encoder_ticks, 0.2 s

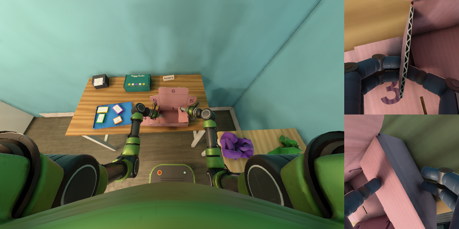R joints 0 -5 103 53 -61 104, 542 -111 61, 37 22 -90, -41 -83 -37, 57, tips 0 -38 134, 12 36 137, -12 36 136. L joints 0 5 87 47 -84 58, 568 119 8, 45 -16 -88, -34 -94 0, 0, tips 0 7 128, 12 -8 129, -12 -8 129. Torso joints 640. Base. Head 0 61. Camera 96 0 848, 49 0 -87, 0 -100 0
2044,1994,3220,2649,1349,3226,57,0,-38,134,12,36,137,-12,36,136,2050,2101,3040,2584,1092,2705,0,0,7,128,12,-8,129,-12,-8,129,640,0,0,2048,2048,2739

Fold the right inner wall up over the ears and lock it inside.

2003,2012,3202,2561,1341,3174,48,0,-32,134,12,33,136,-12,34,136,2050,2104,3025,2589,1096,2700,0,0,-1,123,12,-1,126,-12,-1,126,639,0,0,2048,2046,2739
